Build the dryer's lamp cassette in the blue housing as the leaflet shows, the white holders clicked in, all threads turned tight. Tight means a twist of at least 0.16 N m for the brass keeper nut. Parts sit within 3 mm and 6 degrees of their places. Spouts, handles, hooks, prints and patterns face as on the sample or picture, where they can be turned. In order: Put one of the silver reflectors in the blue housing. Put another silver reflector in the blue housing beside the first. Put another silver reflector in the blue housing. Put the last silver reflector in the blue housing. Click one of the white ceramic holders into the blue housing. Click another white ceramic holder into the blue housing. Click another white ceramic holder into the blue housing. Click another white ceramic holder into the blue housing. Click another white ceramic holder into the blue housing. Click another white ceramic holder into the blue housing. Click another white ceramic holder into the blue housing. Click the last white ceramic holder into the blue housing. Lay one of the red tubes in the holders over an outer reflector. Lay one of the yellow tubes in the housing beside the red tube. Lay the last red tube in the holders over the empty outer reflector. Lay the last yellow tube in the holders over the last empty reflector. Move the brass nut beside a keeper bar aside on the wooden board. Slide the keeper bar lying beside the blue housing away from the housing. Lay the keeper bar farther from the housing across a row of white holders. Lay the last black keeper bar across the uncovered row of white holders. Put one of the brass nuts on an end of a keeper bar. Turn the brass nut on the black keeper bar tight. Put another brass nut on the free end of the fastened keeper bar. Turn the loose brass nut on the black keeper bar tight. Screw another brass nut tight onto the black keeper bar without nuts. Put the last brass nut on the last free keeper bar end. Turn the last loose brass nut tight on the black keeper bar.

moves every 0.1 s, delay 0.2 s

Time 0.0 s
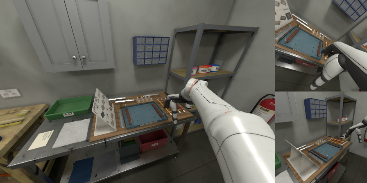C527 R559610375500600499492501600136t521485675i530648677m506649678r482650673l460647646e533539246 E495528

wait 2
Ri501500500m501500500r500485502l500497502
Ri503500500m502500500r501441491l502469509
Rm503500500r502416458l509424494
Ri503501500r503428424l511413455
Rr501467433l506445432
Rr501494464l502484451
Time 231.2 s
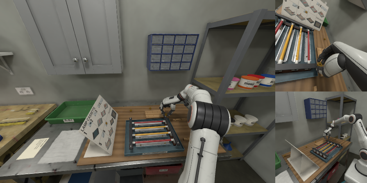C528 R567641411498600500410498544017t522548677i533586678m509586678r485561579l469559572e559555308 E495528

hold
hold
R499500498500499500500
R499494497
R500494498501500500500
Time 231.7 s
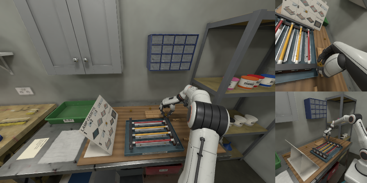C528 R567642411498600500410498544016t521547677i533585677m509586677r485561579l469559572e559555309 E495528

hold
hold
hold
R499502498
R499505498
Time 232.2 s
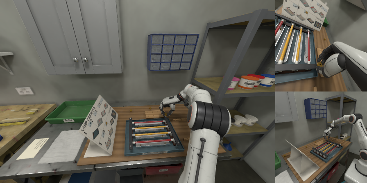C528 R567641410498600501410498543017t521547677i533585677m509586677r485561579l469559572e559554308 E495528

R499506498
R500506499
R500503499
hold
R500500499500500499500
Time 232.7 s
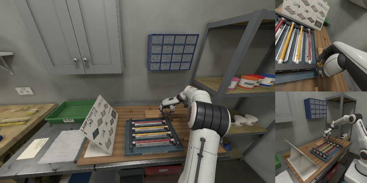C528 R567644410498600501410498543017t521547677i533585677m509586677r485561579l469559572e559555308 E495528

hold
Rt501508497i500497499m500496498
R500499499t500503499i500499499m500499499
Rt500499500i500501500m500501500
Rt500499500i500501500m500501500
Rt500498500i500502500m500502500
Rt500498500i500502500m500502500
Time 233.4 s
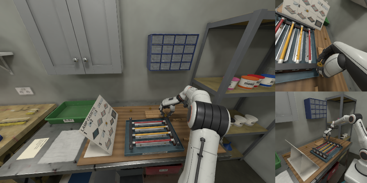C528 R567644410499600501410499543020t521546677i534587677m509587677r485561579l469559572e559555308 E495528

Rt500493500i500506500m500506500r500499502l500499502
Ri500506500m500506500
R499498499r500497509l501497507
R495495502499500500500i500502501m500501501r500498506l501499504
R490493503499500499500r501496506l501498508
R486496497499500499500r500498505l501499506
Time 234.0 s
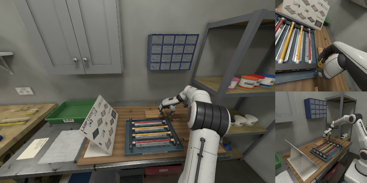C528 R566643410499600501410499543034t521539677i534594677m509594677r486558585l469557577e559554308 E495528

R482497491
R480498496r500500503
R480499505t501504500r500501502l501500501
R487500514r500501502
R496500519t498505499r500501502
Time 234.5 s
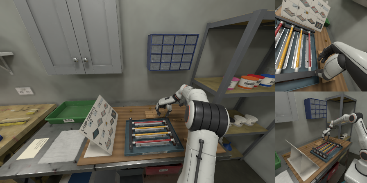C528 R558642410500600499410500544037t522536677i534594678m509594678r486556592l470556584e555552307 E495528

R508500519
R516500513t496500500
R521500502
R521500492t498494501
R515500483t500493501
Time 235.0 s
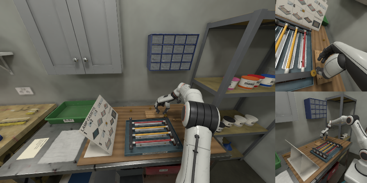C528 R561642418500600499410500543027t520545676i534594678m509594678r486557594l470556584e558558313 E495528

R505500479t502493501
R493500480t503494501
R484500486t504496501
R480500496
R481500506t503501500
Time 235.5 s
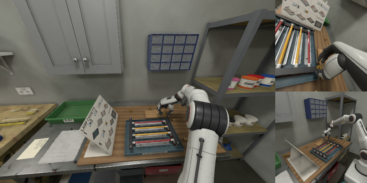C528 R562642410500600500410500544037t519536677i534594678m509594678r486557594l470556584e557554308 E495528

R487500514t502503500
R496500519t499505500
R507500519t495505499
R517500514t491502499
R522500503t493499500
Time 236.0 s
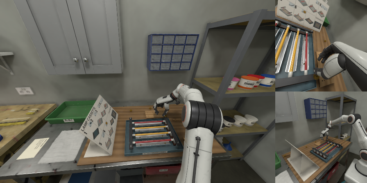C528 R556642416500600499410501544032t526541677i534594678m509594678r486557594l470556584e556556312 E495528

R522500493t494495501
R515500483t498492502
R505500479t500493501
R494500481t503494501
R485501486
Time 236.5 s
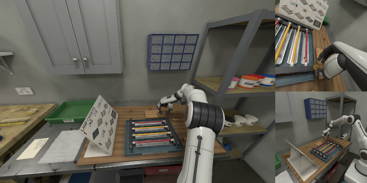C528 R564642413500600500410500543032t516540676i534594678m509594678r486557594l470556584e558557311 E495528

R480500496t504499501
R480499506t504501500
R487500515t503504500
R496501519t500507499
R507501519t495507499
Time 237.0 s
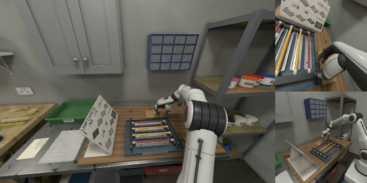C527 R556642412500600499410501544040t527533678i534594678m509594678r486557594l470556584e555553308 E495528

R516501515t490504499
R522501504t493500499
R523500494t494495500
R516500484t498492501
R508500479t500491502
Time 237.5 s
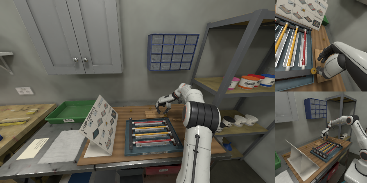C528 R562643417500600499410500543026t519546675i534594678m509594678r486557594l470556584e558558313 E495528

R506500484t502492502
R506501492t504494502
R504501497t503499501
R502501498t502502500
R501501499
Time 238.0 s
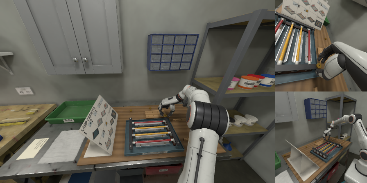C528 R566643410500600500410500544037t520536677i534594678m509594678r486557594l470556584e559555309 E495528

hold
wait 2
Rt500506500i500494500m500494500
hold
R499500499i500494500m500494500
Rt500505500i500494500m500494500
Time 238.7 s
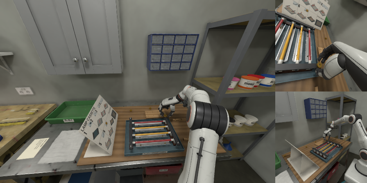C528 R566644410500600499410500543032t521539677i534593678m509593678r486557594l470556584e559555309 E495528

R500499499t500505500i500494500m500494500
Rt500505500i500493500m500498500
Rt500500499i500493500m500500499
Rt501508497i499495498m500494497
Rt502522493i498490496m499487495r500501497l500500497
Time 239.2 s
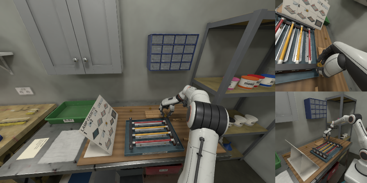C528 R566644410500600499410500543018t521546677i534584679m509586679r486557594l470556584e559555309 E495528

R500500499500503500500t504535487i496485493m499481492r500500496
R500499499500516500500t504537486i496483493m499481492r500500496l501500496
R500499499500529500500t503529490i497486495m500485494r500500496l501501496
R500498499501535499500m499485493r500500496
R500498499501535499500t505533488i497484494m499483492r500500496l501501497
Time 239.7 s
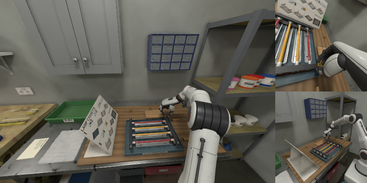C528 R566644410499600499415500553013t521548676i534582678m509584678r486557590l470556581e558553306 E495528

R500499499501534499500t506536485i496483492m499481490r500501496l500501497
R501498500502533499500t507538484i496482492m499480490r500501496l500501497
R501498500502522499500r499501496l500501497
Rr499501497l500501497
hold
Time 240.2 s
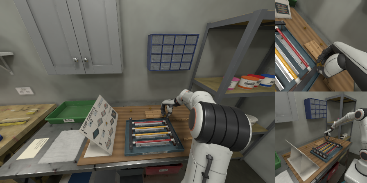C528 R566644410499600498465501594012t519549676i534581677m509584678r487558584l470558576e550544291 E495528

Rt510537485m499479490r500502498l500501498
R501498500501501500500
R501498500500507500500
R501499500500515500500r499502499
R501499500500519500500
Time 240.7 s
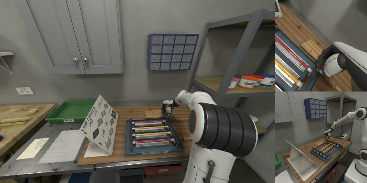C528 R566644410500600499473501596012t518549676i534580677m508584679r486559580l469559572e548543289 E495528

R502498500501520499500
R501498500501520499500
R502498500501516499500t512537484
R502498500500508500500
hold
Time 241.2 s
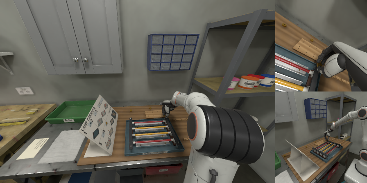C528 R566644410500600499505501600011t517549676i534580677m509585679r485561579l469559572e545541285 E495528

hold
Rt512530489i496487495m499482492
R502497500t505512497i498495498m500493497
Rt500499500i500501500m500501500
Rt500499500
Rt500499500i500502500m500501500
Rt501499500i500502500m500502500
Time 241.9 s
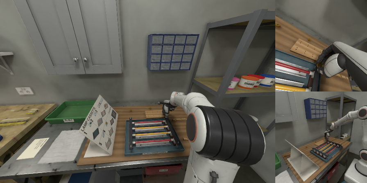C528 R566644410499600499512501599014t516548676i534581677m509586679r485561579l469559572e544541284 E495528

Rt501496500i500506500m500504500r500499501l500499501
Rt504491500i500513500m500508499r500498506l501498505
Rt504493500i500514500m500506499r500498505l500498504
Ri499507500r500498509l501498508
Rt502499500l500499505
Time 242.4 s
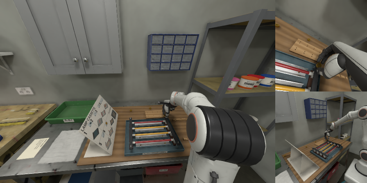C528 R566643411500600499513501599025t517543676i535588677m509591679r486560581l469558574e544541284 E495528

R500496500t501496500i499502500m500503499r500499507l501500504
R499486501500501500500m500504500r500500503l501500502
R494479508500504500500m500503500r500500503l501500502
R486485523500508500500l500500502
R479495536501512500500l500500502
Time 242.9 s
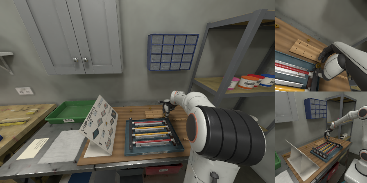C528 R566641411500600499513501599040t521536676i534597678m509597678r486557592l469556582e544541283 E495528

R476504541501514499500l501499502
R475508542501514499500
R475511542501514500500
R475513542501514500500
R477513540501514499500
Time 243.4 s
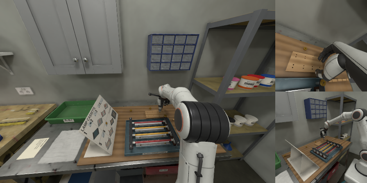C528 R556639429500600500535500594042t521535676i534598678m509598678r486557594l470555585e541546298 E495528

R477514540502513499500
R477517539502513499500
R480521534501512500500
R486523524501509500500
R493520513502505499500
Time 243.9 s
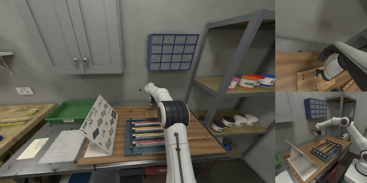C528 R542648454501600500560499580042t521535676i534598678m509598678r486557594l470555585e533566325 E495528

R497510505
R499502501501500500500
hold
hold
R501506498t501503501i500498501m500496500
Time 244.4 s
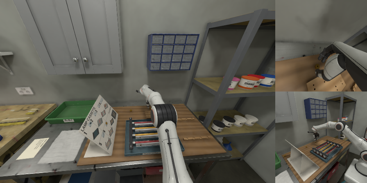C528 R539655460501600501566498575042t521535676i534598678m509598678r486557594l470555585e531571329 E495528

R501512498t501504501i500497501m500495500
R501515498i500496500m500495500
R500512499t500505500i500494500m500495500
R500507499t500506500i500494500m500495500
R500502499t500506500i500495500m500495500
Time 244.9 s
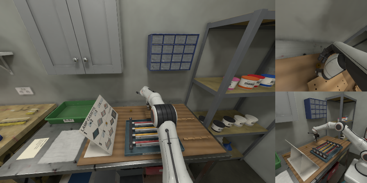C528 R539659460501600501565498576035t521538677i534595678m509593678r486557594l470555585e531572330 E495528

Rt500505500i500494500m500495500
Rt500506500i500494500m500495500
Rt500506500i500494500m500494500
Rt500501499i500493499m500500499
Rt500506498i500497499m500497498l500500499
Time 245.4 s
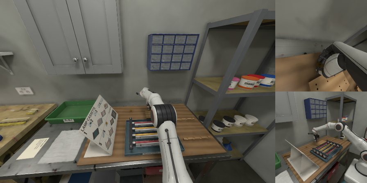C528 R539661460501600502565498576020t522545677i534586679m509586678r486557594l470555585e531572330 E495528

Rt501511496i499496498m500496497r500500496l500501497
Rt501514496m500494498l501501496
Rt501511497m500495498r500500496l501501496
Rr500500496l501501496
Rt501509498r500500496
